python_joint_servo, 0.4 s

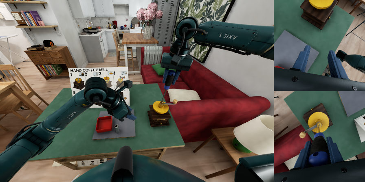R joints 115 46 -100 100 -72 92 72, 459 -200 1164, 4 4 -100, 31 95 5, 33. L joints 50 22 -51 124 -118 95 9, 371 -11 1055, 16 -48 -86, -94 -33 0, 40. Torso joints 470. Base. Head -6 40. Camera 113 -9 1408, 76 -8 -64, -11 -99 0
right.servo_j([2.008, 0.799, -1.746, 1.748, -1.253, 1.604, 1.252])
right.gripper.move(0.033)
left.servo_j([0.878, 0.393, -0.891, 2.173, -2.067, 1.663, 0.163])
left.gripper.move(0.040)
torso.move(0.470)
base.move(0.000, 0.000, 0.000)
head.move(-0.107, 0.700)

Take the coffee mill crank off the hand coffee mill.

right.servo_j([1.947, 0.824, -1.667, 1.757, -1.285, 1.613, 0.335])
right.gripper.move(0.000)
left.servo_j([0.882, 0.391, -0.888, 2.171, -2.063, 1.665, 0.164])
torso.move(0.468)
head.move(-0.110, 0.699)
